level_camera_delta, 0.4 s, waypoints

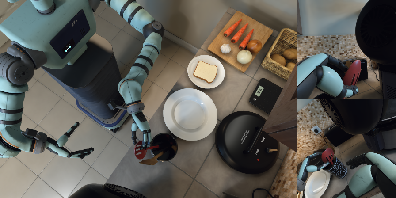R -218 675 86, 73 35 58, 43 42 -80, 81, tips 13 -10 103, 18 89 104, 3 90 105. L -36 731 70, -18 60 -78, -74 44 51, 25, tips 12 -21 105, 18 -59 106, 4 -59 105. Camera 989, 0 95 31, 100 0 0

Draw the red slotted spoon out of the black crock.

R500500500500500500500 L500500500500500500482t500490500i500510500m500510500
